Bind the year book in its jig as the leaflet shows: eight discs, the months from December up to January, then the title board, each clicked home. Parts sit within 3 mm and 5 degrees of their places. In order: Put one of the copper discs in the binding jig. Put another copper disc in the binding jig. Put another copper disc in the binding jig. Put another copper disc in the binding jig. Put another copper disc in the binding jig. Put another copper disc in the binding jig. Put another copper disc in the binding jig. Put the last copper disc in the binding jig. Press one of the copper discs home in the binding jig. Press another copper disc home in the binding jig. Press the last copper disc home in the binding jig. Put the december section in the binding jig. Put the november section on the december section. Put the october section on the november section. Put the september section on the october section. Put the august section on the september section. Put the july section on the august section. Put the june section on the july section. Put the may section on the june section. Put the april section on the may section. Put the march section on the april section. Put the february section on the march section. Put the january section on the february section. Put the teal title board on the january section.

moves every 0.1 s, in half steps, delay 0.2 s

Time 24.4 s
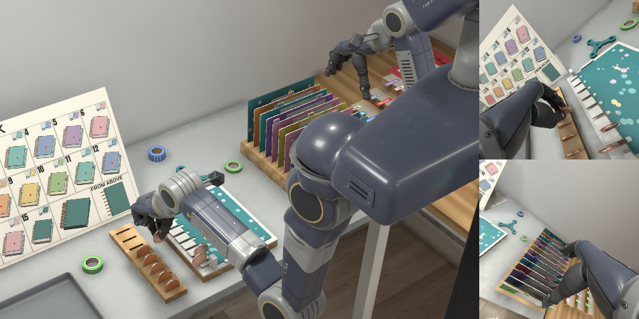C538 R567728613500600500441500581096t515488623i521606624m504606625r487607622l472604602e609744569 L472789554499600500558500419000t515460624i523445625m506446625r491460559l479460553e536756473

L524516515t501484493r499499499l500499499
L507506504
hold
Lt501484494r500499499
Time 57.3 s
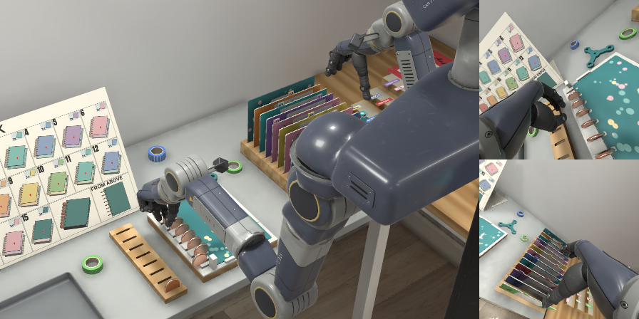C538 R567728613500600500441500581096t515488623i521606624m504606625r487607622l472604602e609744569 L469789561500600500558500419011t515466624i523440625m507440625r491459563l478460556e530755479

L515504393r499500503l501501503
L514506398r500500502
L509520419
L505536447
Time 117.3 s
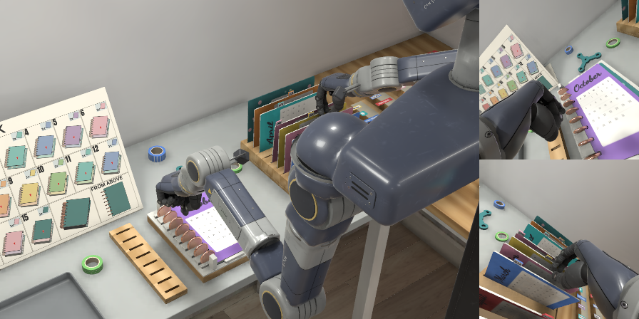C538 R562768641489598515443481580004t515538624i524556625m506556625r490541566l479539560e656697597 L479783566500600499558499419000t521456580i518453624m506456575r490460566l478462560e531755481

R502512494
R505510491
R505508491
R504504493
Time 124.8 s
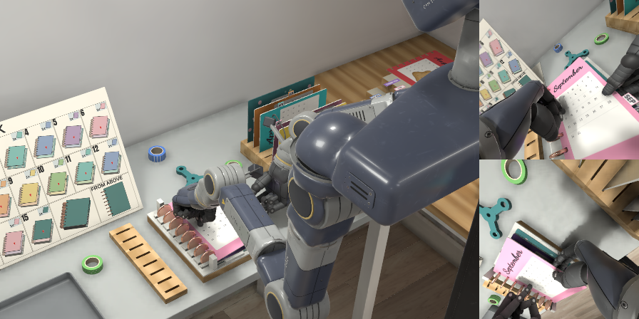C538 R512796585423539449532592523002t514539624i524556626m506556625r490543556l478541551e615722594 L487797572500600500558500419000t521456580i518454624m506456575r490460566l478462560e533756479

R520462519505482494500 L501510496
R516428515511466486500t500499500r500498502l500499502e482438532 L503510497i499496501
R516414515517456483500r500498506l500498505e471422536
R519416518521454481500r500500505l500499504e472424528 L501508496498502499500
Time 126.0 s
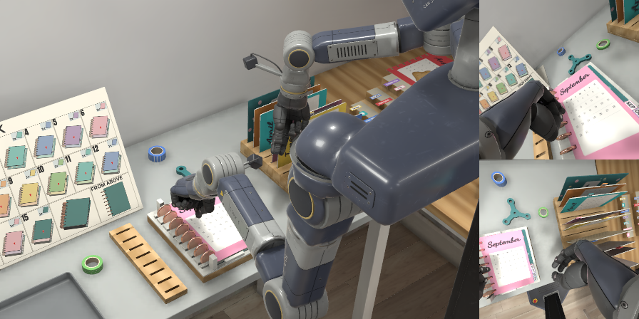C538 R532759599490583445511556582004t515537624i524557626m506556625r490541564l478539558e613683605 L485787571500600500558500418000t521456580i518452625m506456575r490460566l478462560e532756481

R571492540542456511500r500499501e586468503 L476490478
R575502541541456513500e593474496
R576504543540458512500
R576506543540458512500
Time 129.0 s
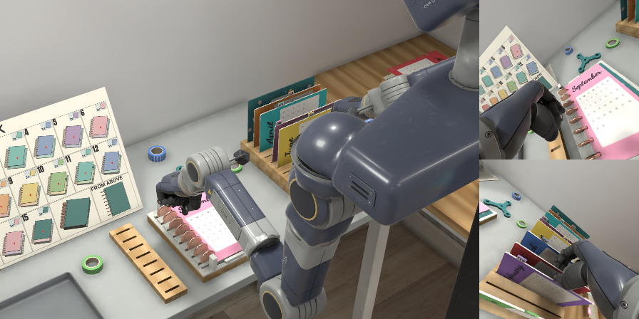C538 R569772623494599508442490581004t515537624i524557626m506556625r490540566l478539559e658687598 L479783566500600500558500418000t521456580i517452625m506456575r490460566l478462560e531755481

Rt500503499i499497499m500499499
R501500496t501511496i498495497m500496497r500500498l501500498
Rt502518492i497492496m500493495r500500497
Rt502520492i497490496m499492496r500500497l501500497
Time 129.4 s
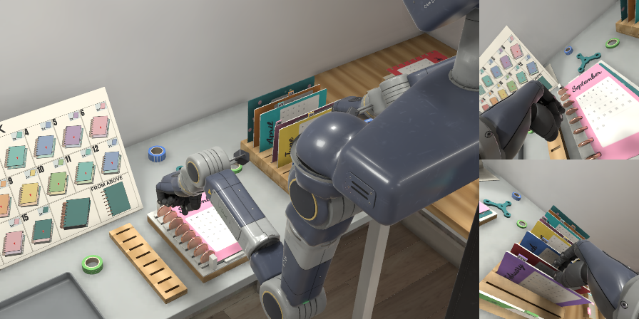C538 R569772623494599508442490581000t515539625i524552626m506553625r490540566l478539559e658687598 L479783566500600500558500418000t521456580i517452625m506456575r490460566l478462560e531755481

Rr500500497e512524492
Rt502518493m499491496r500500497l500500498e526550480
Rr500500497l500500498e525558476
Rr500500497l500500498e520564472
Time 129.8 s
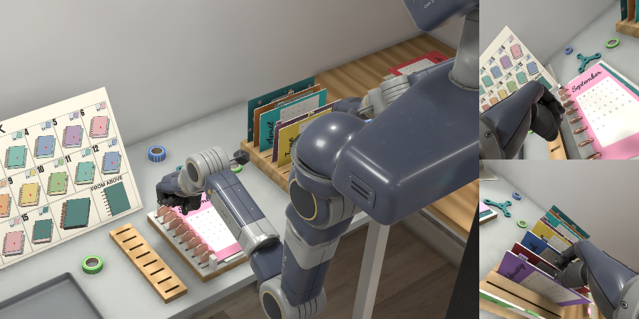C538 R569772623494599508442490581000t515541624i523552626m505553625r490540562l479540556e661693595 L479783567500600500558500418000t521456580i517452625m506456575r490460566l478462560e531755481

Re518568468
Rr500501497l500501498e515566466
R498498499e509566464
R498492499500500500500e502544476
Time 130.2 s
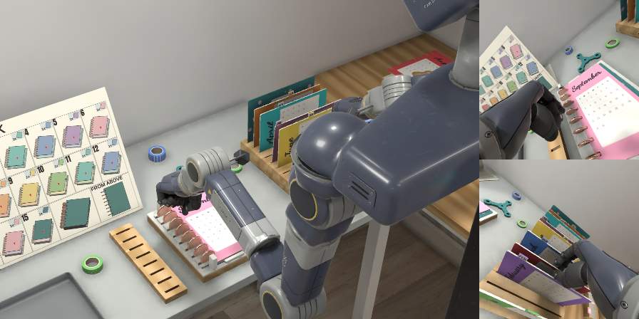C538 R569772623494599508442490581000t515540624i523552626m506552625r490540559l479540554e665707588 L479783566500600500558500418000t521456580i517452625m506456575r490460566l478462560e531755481

R501480496497500497500r500501499l500501498e498504499
R501464496491500495500
R500452500488500490500
R496432499489500491500r499501499
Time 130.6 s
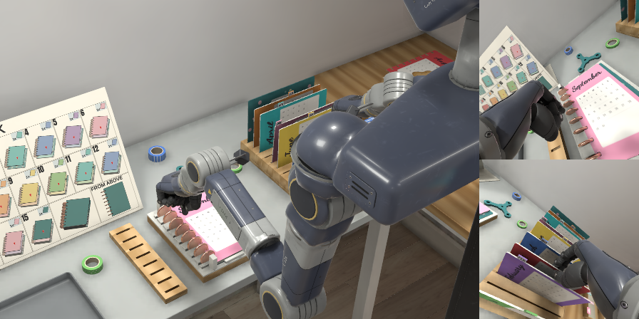C538 R569770623495600506442492581000t515540624i523552626m506552625r490541557l478541552e665710587 L479783566500600500558500418000t521456580i517452625m506456575r490460566l478462560e531755481

R492406494e493440528
R493392489e494436523
R493388489e492440519
R487396487498504499500e482444522
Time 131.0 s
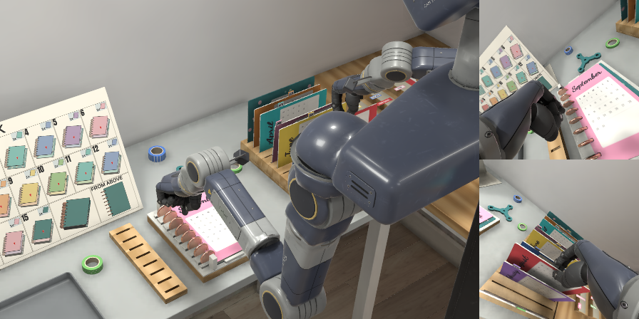C538 R569752622500600500442500581000t515540624i523552626m506552625r490542556l478541551e663697593 L479783567500600500558500418000t521456580i517452625m506456575r490460566l478462560e531755481

R477410484493508496500e462448528
R459436477484518495500e431454537
R443470472476532491500e403464543 Le494502501
R434494467472540487500e388476540
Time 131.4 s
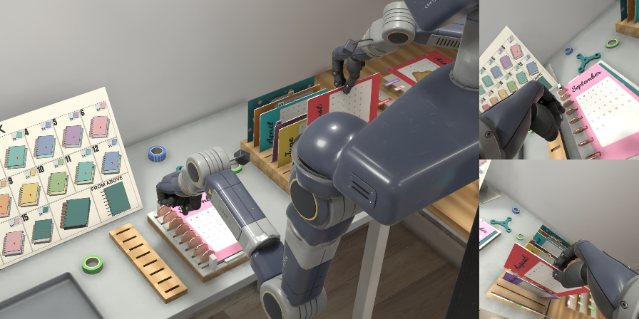C538 R565731619501600496446504584000t515540624i523552626m506552625r490542556l478541551e655685599 L479782566500600500558500418000t521456580i517452625m506456575r490460566l478462560e531754481

R432504463470542486500e382482531
R433510461469542488500e392486518
R436518461468540492500e406500508
R439528464468540498500e422520501
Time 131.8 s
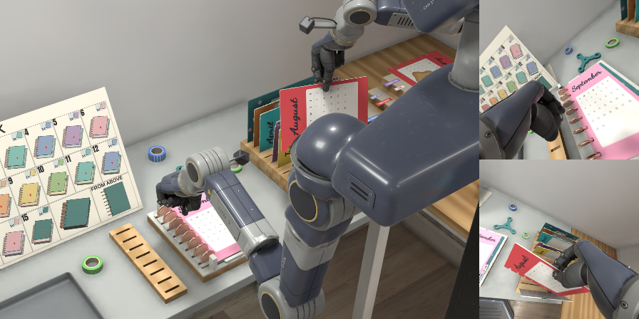C538 R550730611505596473475527593000t515540624i523552626m506552625r490542556l478541551e630681606 L478783567500600500558500418000t521456580i517452625m506456575r490460566l478462560e530755480

R440538466469542500500e431536496
R441544468466542503500e444540493
R443550466468540505500
R447552467468540505500
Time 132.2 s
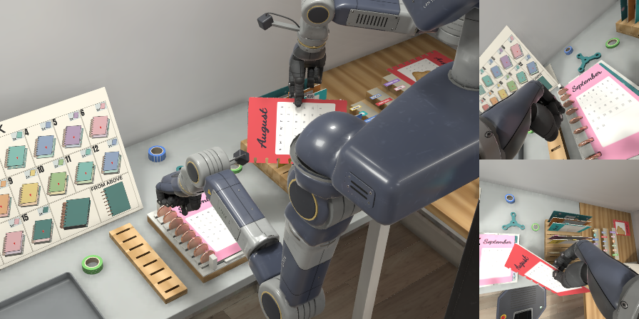C538 R535737603494586449504551586000t515540624i523552626m506552625r490542556l478541551e615687605 L479783566500600500558500418000t521456580i517452625m506456575r490460566l478462560e531755480

R450554467467542506500
R457560470470542509500
R463562473473540517500
R468564476475542521500
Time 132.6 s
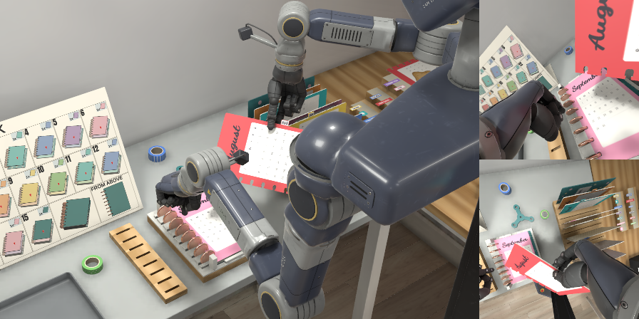C538 R522749595472570434526571565000t515540624i523552626m506552625r490542556l478541551e608700602 L479783566500600500558500418000t521456580i517452625m506456575r490460566l478462560e530755480

R471568479474542520500
R474570479474540520500i498491496m499491495r500501500
R474570479475540521500
R480566481480534518500
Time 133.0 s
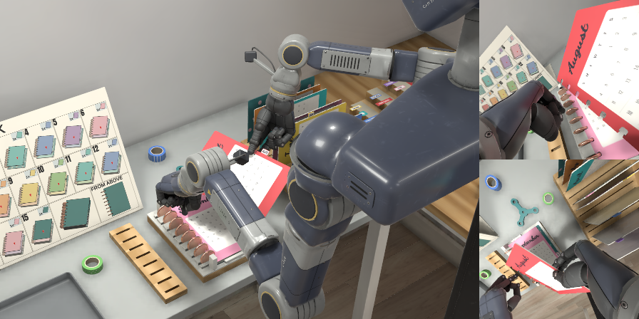C538 R513763590442550435532587539000t515540624i523552626m506552625r490542556l478541551e612717596 L479783566500600500558500418000t521456580i517452625m506456575r490460566l478462560e530755480

R487558487488522511500
R495540493495512506500
R500518497
hold
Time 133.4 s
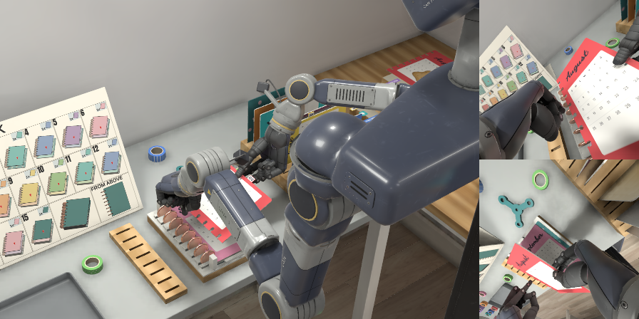C538 R509777587424535444528594520000t515540624i524552625m506552625r490543556l478541551e615728589 L479783566500600500558500418000t521456580i517452625m506456575r490460566l478462560e530755480

hold
hold
R501516496502500501500i498492497
R499534494
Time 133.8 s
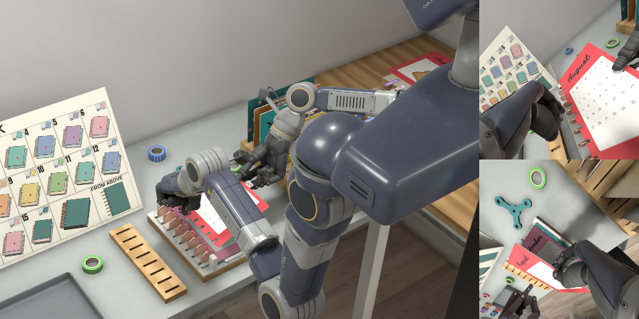C538 R508778588424534445528594520000t515540624i524552625m506552625r490543556l478541551e616728589 L479783566500600500558500418000t521456580i517452625m506456575r490460566l478462560e530755480

R500532497e493504496
R502518501
R503508503500498500500
R502502501
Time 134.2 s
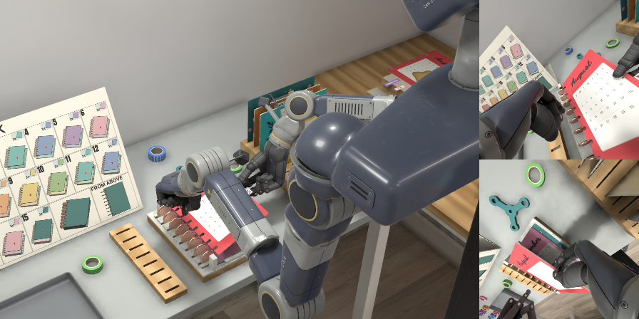C538 R508784587424534445527594520000t515540624i524552626m506552625r490543556l478541551e615730588 L479783566500600500558500418000t521456580i517452625m506456575r490460566l478462560e530755480

R499498502
R497498503
R497500503
hold
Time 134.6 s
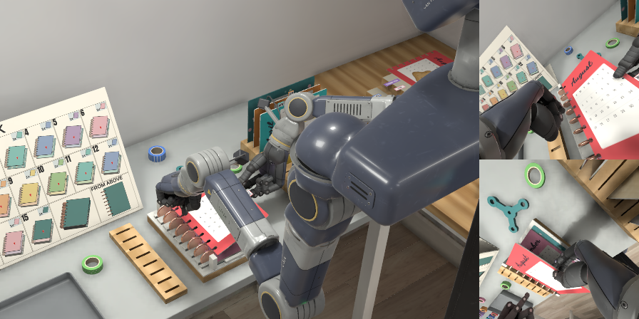C538 R508785588424534445527594520000t515540624i524552626m506552625r490543556l478541551e614729588 L479783566500600500558500418000t521456580i517452625m506456575r490460566l478462560e530755480

R503502497
R505504494 L503500500
R502514494 L510506503
R499522494503500497500 L518512510
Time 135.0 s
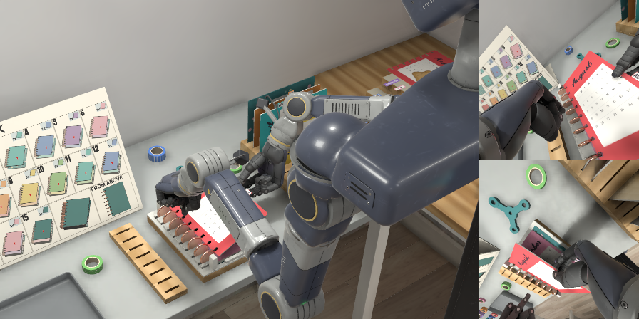C538 R508786588424534445527594520000t515540624i524552626m506552625r490543556l478541551e614730588 L479783566500600500558500418000t521456580i517452625m506456575r490460566l478462560e530755481

R501528496504500495500 L524516515500498500500
R503528500 L527520517
R504528501503500497500 L526518516
R504524501503500497500 L521514512
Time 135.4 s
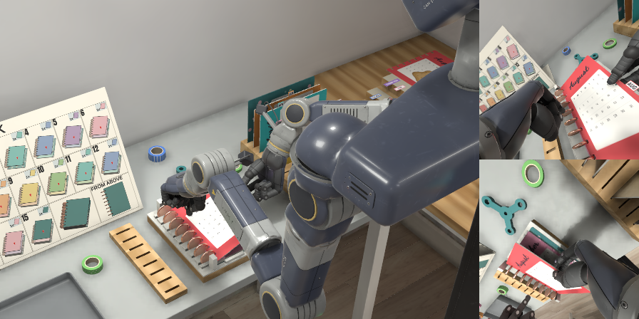C538 R508791588425537445529593522000t515541624i524552626m506552625r490543556l478541551e612731586 L483786569500600500558500419000t521456580i517452625m506456575r490460566l478462560e531755480

R504514498503500497500 L512508507
hold
hold
hold
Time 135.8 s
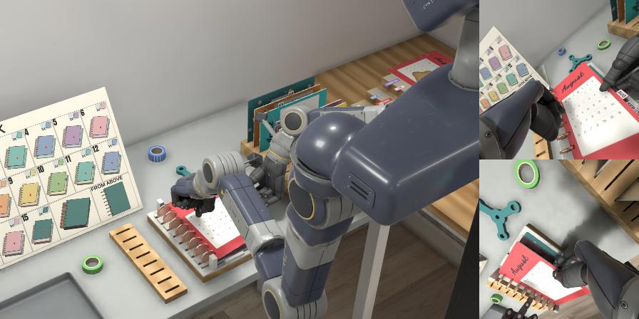C538 R509795588426539446531592523000t515541624i524553626m506552625r490543556l478541551e611731586 L486789572500600500559500419000t521456580i517452625m506456575r490460566l478462560e532755480

Rt501509497i499495499m500496498 L501520498
Rt499500500i500499500m500499500 L503538500
Rt500498500i500501500m500501500 L503534500
R501500498t500498500i500503500m500502500 L503520500
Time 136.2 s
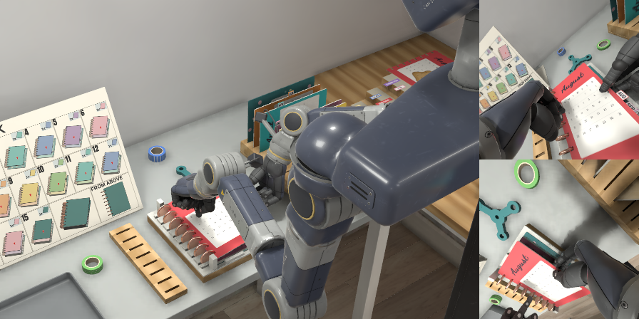C538 R509795588426539446531592523000t515540624i524553626m506553625r490543556l478541551e611731586 L486792572500600500559500419000t521456580i517452625m506456575r490460566l478462560e532756480

R504500501i500502499 L501512498
R509498505
R518498512t500501500 L501508496
R525492517500498500500m500500499 L501510496i499499500
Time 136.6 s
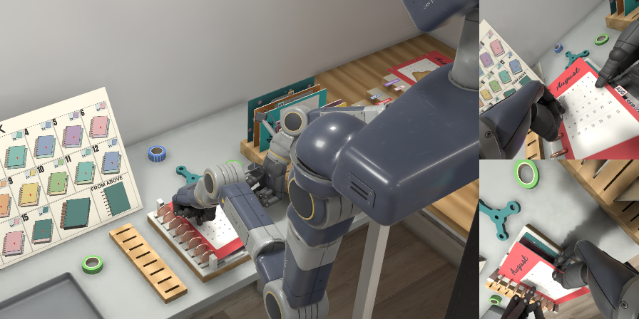C538 R509796589426539446531592523002t515538624i524556626m506555626r490543556l478541551e612731586 L486796572500600500558500419000t521456580i518453624m506456575r490460566l478462560e532756479

R523462516507486495500i499499500e507474523 L501512496
R517432514512472489500i499501500r500499502l500499502e491448539 L501512496
R513420519515464484500t500499500i500501500m500501500r500497504l500499503 Li500501500
R511420522521462484500r500498506l501497504 L502510494i499500500
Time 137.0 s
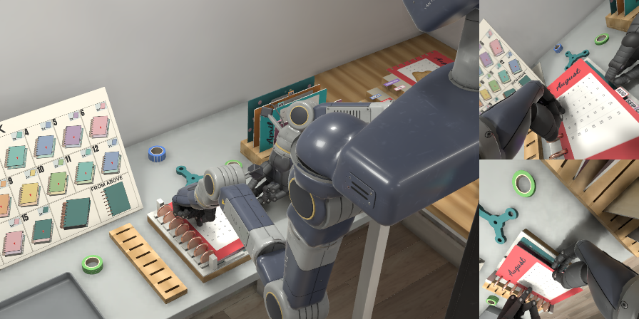C538 R514790592431543442532590529002t515539624i523556626m506555625r490543556l478541551e614726590 L486796573500600501558501419000t521456580i517453624m506456575r490460566l478462560e532755479

R514424530525458485500r500499504l501499505 L502498494i500501500
R515428535530456486500t500499500 L502482494i499497501
R517428540534456487500r500500502l500500503 L500462497
R518430538534454487500r500500502e477428522 L497450495i500498501
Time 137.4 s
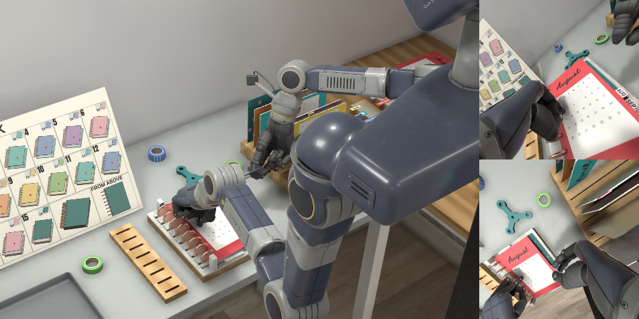C538 R518774598457561434530579553003t515538624i524557625m506556625r490540562l479539556e608712597 L486796572500600500558500419000t521456580i518454624m506456575r490460566l478462560e532756479

R517436540533454485500r500500502l500500502 L489452488
R516444547534456487500r500500502 L480458484
R520456558538460495500r500500502 L468468476
R523468567540462504500 L463480470
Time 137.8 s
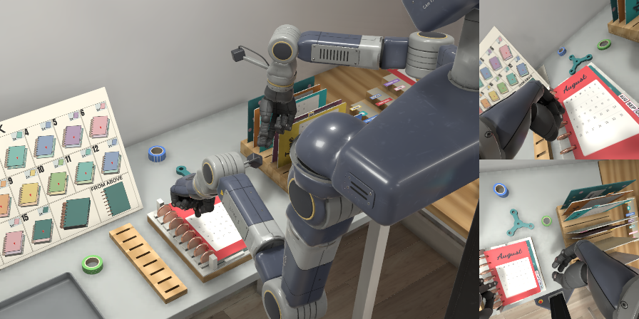C538 R523760608487581442514559580004t515537624i524557626m506556625r490540564l478539559e604698601 L485786571500600500558500419000t521456580i517452625m506456575r490460566l478462560e531756481

R527482578542462508500e545478514 L478490480
R529494585542464511500e552486512
R529500588541464513500
R528502590544464513500
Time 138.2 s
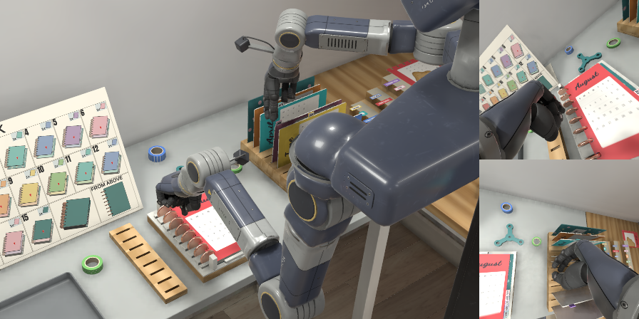C538 R529755626498595469487531594004t515537624i524557626m506556625r490540566l478539559e614692604 L478783566500600500558500419000t521456580i517452625m506456575r490460566l478462560e531755480

R528502590544464513500
R526502588543464514500e561512498
R527506584541466513500e552514496
R529512575537470512500e545524493
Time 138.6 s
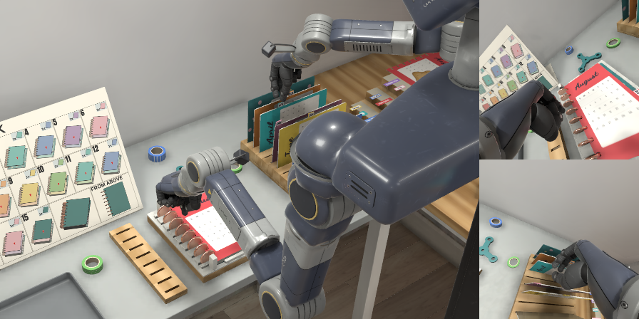C538 R535755647494600500458498591004t515537624i524557626m506556625r490540566l478539559e627694605 L479783566500600500558500419000t521456580i517452625m506456575r490460566l478462560e531755480

R524526550524482509500e528528491
R517536524
R508526506
R503508500
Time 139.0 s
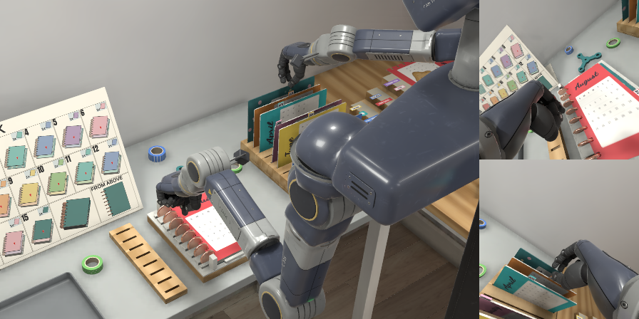C538 R540759662486597520443476579004t515537624i524557626m506556625r490540566l478539559e634699603 L479783566500600500558500419000t521456580i517452625m506456575r490460566l478462560e531755480

hold
hold
R500510497
R498522499
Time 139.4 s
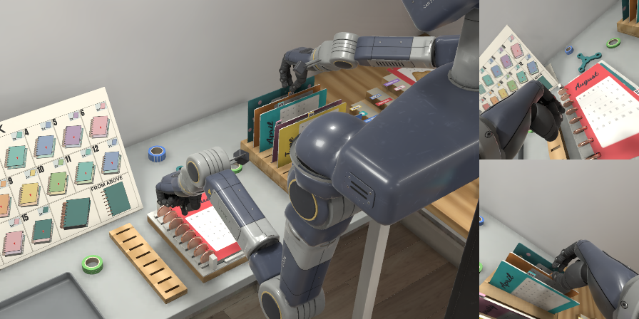C538 R540762663486597520444475579004t515537624i524557626m506556625r490540566l478539559e634700603 L479783566500600500558500419000t521456580i517452625m506456575r490460566l478462560e531755480

R498524499
R500520497
R500518497
R500516497
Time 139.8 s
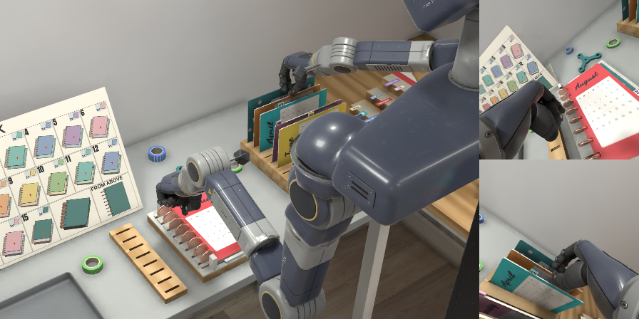C538 R540766663486597520444475579004t515537624i524557626m506556625r490540566l478539559e633703602 L479783566500600500558500419000t521456580i517452625m506456575r490460566l478462560e531755480

R502514494
R505510494
R506508492
R506506489
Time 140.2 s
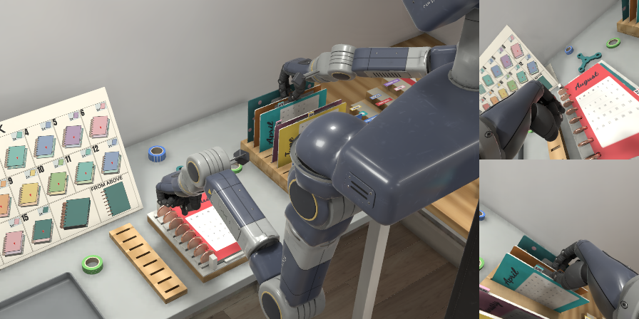C538 R540770663486597520444475579004t515537624i524557626m506556625r490540566l478539559e633706601 L479783566500600500558500419000t521456580i517452625m506456575r490460566l478462560e531755480

R505502491
hold
hold
Rt500503500i500495500m500496500
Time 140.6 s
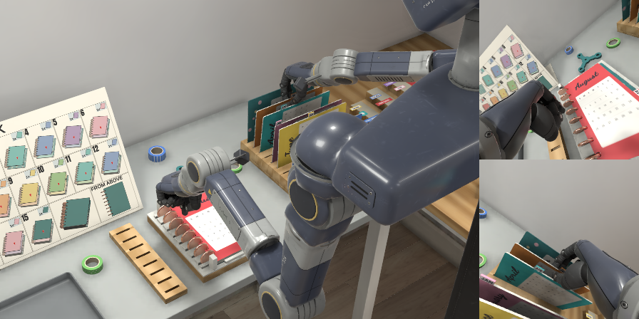C538 R541771662486597520444475579004t515538624i524557626m506556625r490540566l478539559e634707601 L479783566500600500558500419000t521456580i517452625m506456575r490460566l478462560e531755480

Rt500504500
Ri500494499m500495500
Rt501503499i499498499m500499499
Rt501511496i498495498m500496498r500500498l501500498
Rt502518492i498492496m499493495r500500497
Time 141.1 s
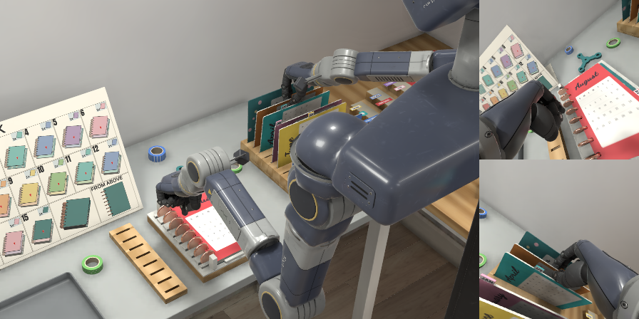C538 R541771662486597520444475579000t515539624i524553626m506554625r490540566l478539559e634707601 L479783566500600500558500419000t521456580i517452625m506456575r490460566l478462560e531755480

R500498497497500497500t502519492i498491496m499492495r500500497l501500497
R497486503485500490500i498490496m499491495r500500497e474470513
R495474509474500481500r500500497l501500498e455452517
R493458505474498481500r500500497l501500498
R494444498480498486500r500500497l500500498
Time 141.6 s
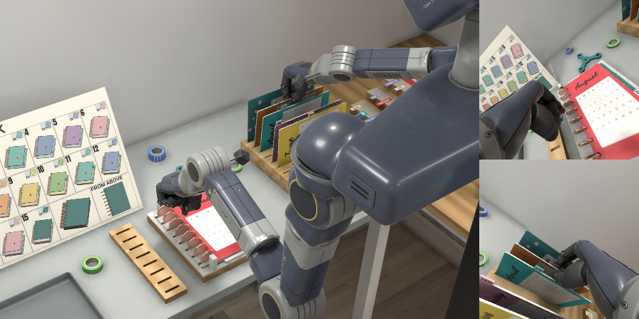C538 R541770662491599512443485581000t515541624i524553625m505553624r490540562l479539556e629701603 L479783566500600500558500419000t521456580i517452625m506456575r490460566l478462560e531755480

R497422495491500492500
R496400492497500497500m500492496r500501497l500500498
R495388491e499444507
R493390489e495438506
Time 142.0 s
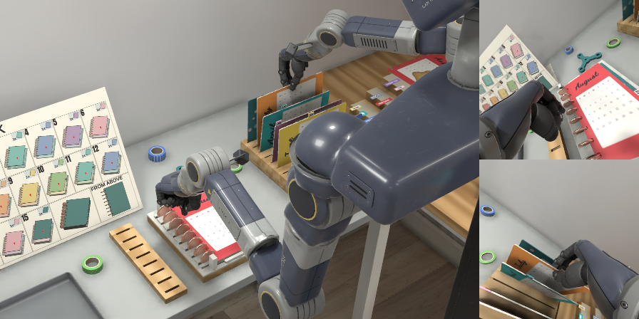C538 R540756662500600500442500581000t515541624i524552625m505553624r490540559l479539554e626692605 L479783566500600500558500419000t521456580i517452625m506456575r490460566l478462560e531755480

R488400483496506499500r500501499l500501499
R481414469493512496500
R472444449484522492500
R467478432473534489500r499501499l500501499
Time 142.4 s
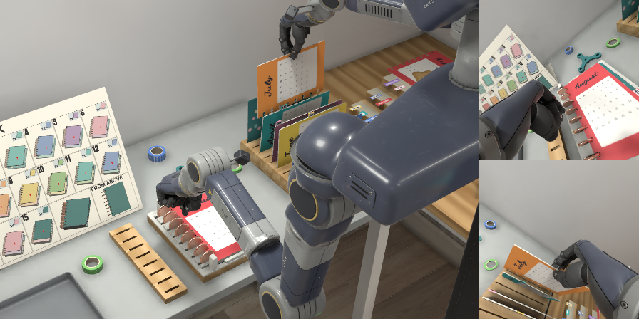C538 R538733659500600498444502583000t515541624i524552625m506553624r490541557l479540552e625679606 L479783566500600500558500419000t521456580i517452625m506456575r490460566l478462560e531755480

R464498424469540488500e428480490
R464506421469542488500e422488488
R466512421470542489500e426500486
R469522421468540492500e437510485
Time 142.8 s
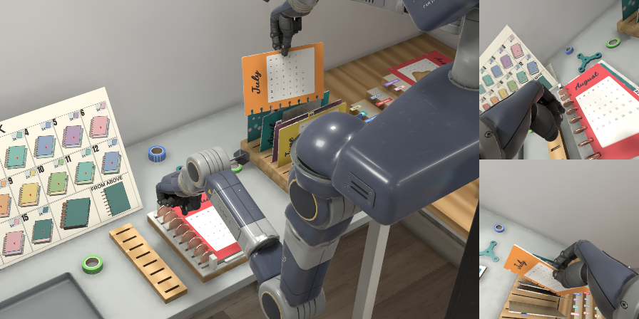C538 R531729644505597477469523592000t515541624i524552625m506553624r490542556l478541551e610675604 L479783566500600500558500419000t521456580i517452625m506456575r490460566l478462560e531755480

R472532423466540498500
R472540423466542501500
R474546424466542503500
R474548424468540505500
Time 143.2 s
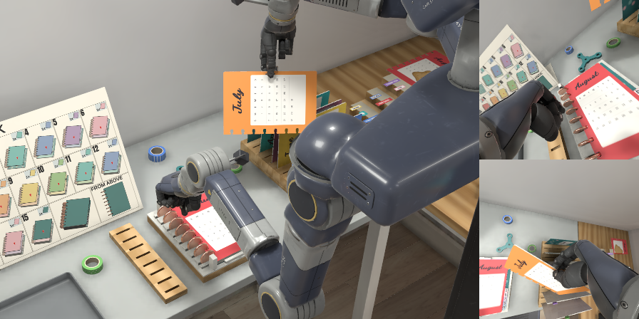C538 R523734626497588453499547588000t515541624i524552625m506553625r490542556l478541551e600679602 L479783566500600500558500419000t521456580i517452625m506456575r490460566l478462560e531755480

R477552427468540505500e491542495
R480558430467542506500
R485562436468542510500
R490564443472540516500
